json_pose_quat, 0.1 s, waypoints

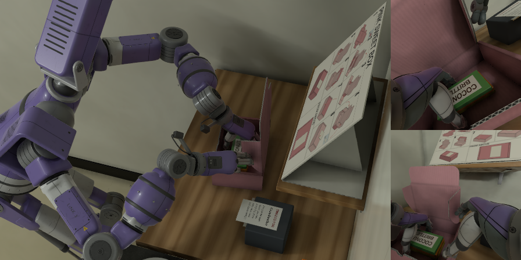R 581 -59 961, 25 57 -79, 96 -4 28, 83, tips 15 -2 125, 23 96 125, 6 96 126, -10 40 66. L 601 75 857, 2 0 -100, -100 2 -2, 78, tips 12 1 124, 24 -94 126, 6 -92 125, -10 -40 66. Base. Camera 674 -1182 2304, -12 67 -73, 99 13 -4
{"right": {"position": [0.581, -0.059, 0.961], "rotation": [0.111, -0.650, -0.685, -0.309], "gripper": 0.083, "thumb": [0.015, -0.002, 0.125], "index": [0.023, 0.096, 0.125], "middle": [0.006, 0.096, 0.126], "ring": [-0.010, 0.040, 0.066]}, "left": {"position": [0.601, 0.075, 0.857], "rotation": [0.007, -0.698, 0.716, -0.006], "gripper": 0.078, "thumb": [0.012, 0.001, 0.124], "index": [0.024, -0.094, 0.126], "middle": [0.006, -0.092, 0.125], "ring": [-0.010, -0.040, 0.066]}, "base": [0.000, 0.000, 0.000]}

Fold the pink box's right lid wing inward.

{"right": {"position": [0.585, -0.050, 0.958], "rotation": [0.096, -0.641, -0.691, -0.321], "gripper": 0.082, "thumb": [0.015, -0.001, 0.125], "index": [0.025, 0.093, 0.126], "ring": [-0.010, 0.040, 0.065]}, "left": {"position": [0.600, 0.075, 0.848], "rotation": [0.002, -0.699, 0.715, 0.003], "gripper": 0.076, "thumb": [0.017, -0.003, 0.125], "index": [0.023, -0.094, 0.126], "middle": [0.005, -0.095, 0.126], "ring": [-0.010, -0.040, 0.065]}}
